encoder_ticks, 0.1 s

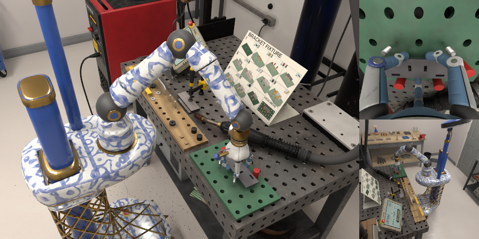R joints 10 44 -39 104 38 44 -127, 422 -302 44, 1 -3 -100, 52 85 -2, 58, tips 0 -33 145, 24 10 144, -46 23 147. Torso joints 569. Base. Camera -161 -922 1031, 36 66 -66, 88 -47 0
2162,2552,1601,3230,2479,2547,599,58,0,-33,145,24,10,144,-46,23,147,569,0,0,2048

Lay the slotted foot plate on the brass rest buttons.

2161,2551,1604,3234,2482,2540,598,43,0,-25,143,9,13,140,-17,7,140,569,0,0,2048
